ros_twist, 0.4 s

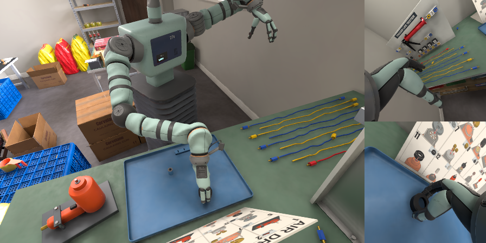R 625 -313 19, 0 0 -100, 71 -71 0, 45, tips 13 8 105, 20 67 105, 5 64 106. L 455 234 362, 0 0 -100, -100 0 0, 81, tips 13 10 103, 18 -89 104, 3 -90 105. Base. Camera 846 -544 609, -61 47 -64, 67 73 -10

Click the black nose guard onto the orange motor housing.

right_twist: {linear: {x: 0.000, y: 0.000, z: 0.000}, angular: {x: 0.00, y: 0.00, z: 0.00}}
right_gripper: {position: 0.026}
right_thumb: {thumb_x: 0.005, thumb_y: 0.054, thumb_z: -0.012}
right_index: {index_x: -0.002, index_y: -0.030, index_z: -0.005}
right_middle: {middle_x: 0.000, middle_y: -0.022, middle_z: -0.008}
left_twist: {linear: {x: 0.000, y: 0.000, z: 0.000}, angular: {x: 0.00, y: 0.00, z: 0.00}}
left_gripper: {position: 0.081}
left_thumb: {thumb_x: 0.000, thumb_y: 0.000, thumb_z: 0.000}
left_index: {index_x: 0.000, index_y: 0.000, index_z: 0.000}
left_middle: {middle_x: 0.000, middle_y: 0.000, middle_z: 0.000}
cmd_vel: {linear: {x: 0.000, y: 0.000}, angular: {z: 0.000}}
